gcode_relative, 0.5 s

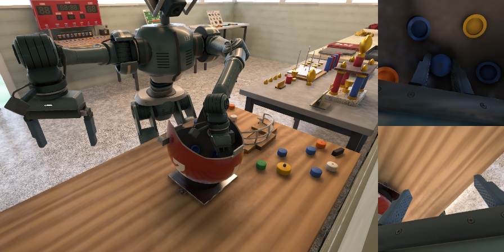R 502 -474 259, -1 -1 -100, -42 -91 1, 110. L 593 -61 80, 27 0 -96, -88 41 -25, 34. Base. Camera 1020 -420 556, -76 41 -51, 48 88 0

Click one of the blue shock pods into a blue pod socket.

T2 G91 G1 X2.6 Y3.0 Z-4.8 A0.0 B0.0 C0.0 S0.2
